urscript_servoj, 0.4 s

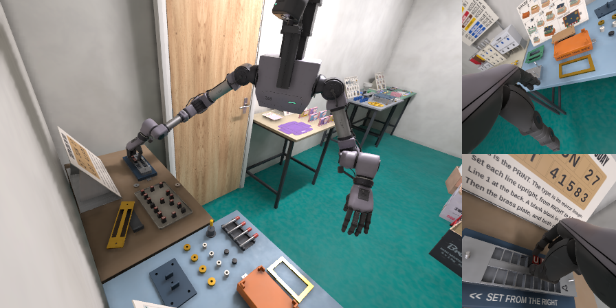R joints -4 51 66 31 -39 40, 392 -728 61, 1 0 -100, 71 -70 1, 7, tips 15 31 124, 22 61 125, 5 45 62, -12 42 56, -28 40 51. L joints 3 30 117 25 -80 13, 487 386 198, 0 0 -100, -100 0 0, 96, tips 15 12 123, 26 -105 124, 5 -106 125, -16 -106 122, -40 -102 103. Torso joints 594. Base. Camera 1214 162 795, -81 -29 -51, -38 92 8
servoj([-0.0747, 0.8870, 1.1541, 0.5377, -0.6770, 0.6906]) # right
rq_move(236) # right
set_thumb([0.015, 0.031, 0.124]) # right
set_index([0.022, 0.061, 0.125]) # right
set_middle([0.005, 0.045, 0.062]) # right
set_ring([-0.012, 0.042, 0.056]) # right
set_little([-0.028, 0.040, 0.051]) # right
servoj([0.0578, 0.5278, 2.0363, 0.4392, -1.3966, 0.2322]) # left
rq_move(0) # left
set_thumb([0.015, 0.012, 0.123]) # left
set_index([0.026, -0.105, 0.124]) # left
set_middle([0.005, -0.106, 0.125]) # left
set_ring([-0.016, -0.106, 0.122]) # left
set_little([-0.040, -0.102, 0.103]) # left
set_torso([0.594])
set_base([0.000, 0.000, 0.0000])

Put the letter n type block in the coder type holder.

servoj([-0.0991, 0.9014, 1.2709, 0.4887, -0.7591, 0.7833]) # right
rq_move(230) # right
set_thumb([0.015, 0.030, 0.124]) # right
set_index([0.022, 0.062, 0.125]) # right
set_middle([0.005, 0.044, 0.068]) # right
set_ring([-0.012, 0.041, 0.061]) # right
set_little([-0.027, 0.038, 0.055]) # right
servoj([0.0588, 0.5295, 2.0357, 0.4405, -1.3966, 0.2324]) # left
